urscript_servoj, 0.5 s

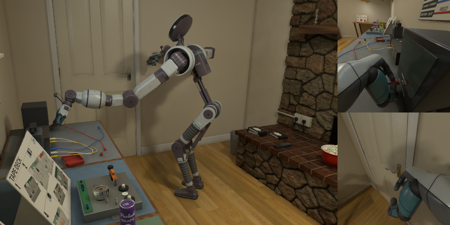R joints 106 96 -73 125 -93 46 -121, 605 -398 1114, 14 56 -82, 96 -26 -1, 14, tips 24 35 133, 26 83 135, 9 55 93. L joints 72 19 35 53 -57 -78 115, 746 853 815, 36 45 -82, 79 -61 1, 0, tips 24 -42 134, 28 -68 136, 8 -56 81. Torso joints 438. Base. Camera -671 2229 1446, 36 -89 -28, -93 -38 1
servoj([1.8487, 1.6824, -1.2779, 2.1850, -1.6186, 0.7967, -2.1076]) # right
rq_move(226) # right
set_thumb([0.024, 0.035, 0.133]) # right
set_index([0.026, 0.083, 0.135]) # right
set_middle([0.009, 0.055, 0.093]) # right
servoj([1.2564, 0.3398, 0.6131, 0.9312, -0.9865, -1.3648, 2.0114]) # left
rq_move(255) # left
set_thumb([0.024, -0.042, 0.134]) # left
set_index([0.028, -0.068, 0.136]) # left
set_middle([0.008, -0.056, 0.081]) # left
set_torso([0.438])
set_base([0.000, 0.000, 0.0000])

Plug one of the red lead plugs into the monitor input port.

servoj([1.2631, 0.3473, 0.6125, 0.9128, -0.9858, -1.3569, 2.0172]) # left
set_thumb([0.025, -0.046, 0.132]) # left
set_index([0.028, -0.063, 0.133]) # left
set_base([0.000, 0.000, -0.0005])
